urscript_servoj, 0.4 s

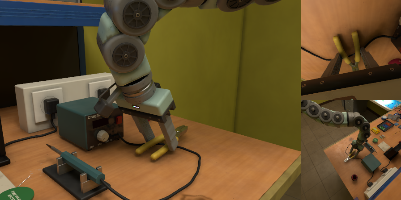R joints -4 6 29 13 36 -37 -38, 322 -353 26, -50 -6 -86, 12 -99 0, 53. Torso joints 469. Base. Camera 740 18 269, -70 -67 -26, -69 72 0
servoj([-0.0616, 0.1001, 0.5038, 0.2265, 0.6278, -0.6393, -0.6557])
rq_move(131)
set_torso([0.469])
set_base([0.000, 0.000, 0.0000])

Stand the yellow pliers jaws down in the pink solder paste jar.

servoj([0.2253, 0.0744, 0.5736, 0.3478, 0.8916, -0.6774, -0.4661])
rq_move(155)
